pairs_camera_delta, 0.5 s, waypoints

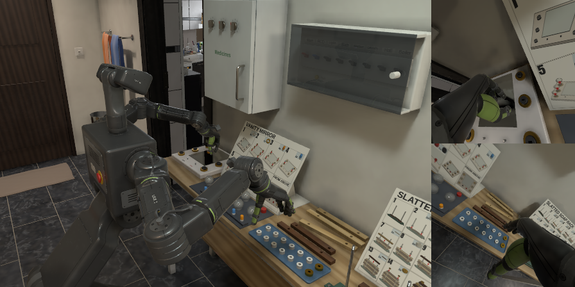R 165 222 1092, -1 92 38, 84 -20 51, 96, tips 15 -12 123, 21 106 124, 4 106 125, -13 107 122, -28 104 102. L -10 39 1811, -1 92 39, -57 31 -76, 9, tips 15 -30 124, 15 -64 126, 6 -44 74, -10 -40 66, -22 -39 60. Base. Camera 831, 0 -92 -38

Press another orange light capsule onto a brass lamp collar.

R: position x=+0 y=+1 z=+0 thumb thumb_x=+0 thumb_y=+0 thumb_z=+0 | L: position x=+26 y=+73 z=-176 rotation rx=-0.4 ry=+3.6 rz=+1.7 thumb thumb_x=+0 thumb_y=+0 thumb_z=+0 index index_x=+0 index_y=+0 index_z=+0 middle middle_x=+0 middle_y=+0 middle_z=-1 ring ring_x=+0 ring_y=+0 ring_z=-1 little little_x=+0 little_y=+0 little_z=+0 | base forward=+0 left=+0 turn_left=+0.0
